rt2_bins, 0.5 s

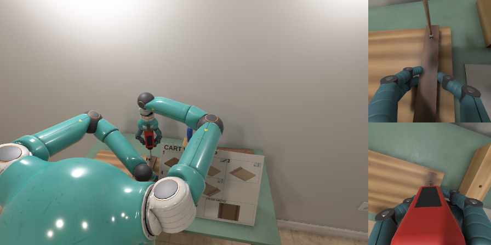R 476 -3 177, 5 2 -100, 41 -91 0, 35, tips 0 -26 145, 12 26 146, -12 27 146. L 385 -15 39, 57 21 -80, 12 -98 -17, 28, tips 0 22 145, 12 -21 147, -12 -26 146. Base. Camera -265 -321 886, 79 16 -60, 23 -97 3

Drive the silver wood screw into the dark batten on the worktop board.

0 128 128 126 128 128 128 214 128 128 127 128 128 128 128 128 128 128 128 128 128 128 128 229 128 128 128 128 128 128 128 128 128 128 128 128
